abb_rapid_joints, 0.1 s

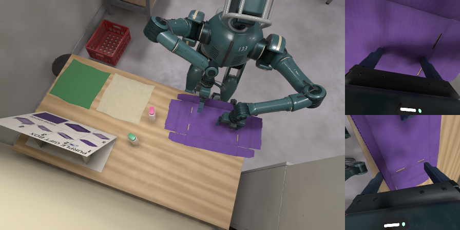R joints 129 23 -113 126 -90 66 4, 389 -47 900, 41 4 -91, 90 10 42, 110. L joints 112 35 -115 106 -77 74 -107, 439 134 835, 3 0 -100, -12 99 0, 101. Torso joints 250. Base. Camera 867 -98 1883, -34 -6 -94, -32 94 5
T_ROB_R: MoveAbsJ [128.8,23.1,-113.5,125.6,-89.6,65.6,4.2], vmax, fine, tool0;
T_ROB_R: g_MoveTo 110.0;
T_ROB_L: MoveAbsJ [112.2,34.7,-114.5,106.5,-76.7,73.9,-107.1], vmax, fine, tool0;
T_ROB_L: g_MoveTo 101.3;
Set_torso [249.9];
Set_base [0.0,0.0,0.0];

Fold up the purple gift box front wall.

T_ROB_R: MoveAbsJ [128.2,22.8,-113.7,123.5,-90.1,65.3,3.0], vmax, fine, tool0;
T_ROB_L: MoveAbsJ [110.7,34.9,-115.5,106.9,-77.3,72.5,-107.2], vmax, fine, tool0;
T_ROB_L: g_MoveTo 101.5;
Set_torso [248.9];
Set_base [0.1,0.0,0.0];
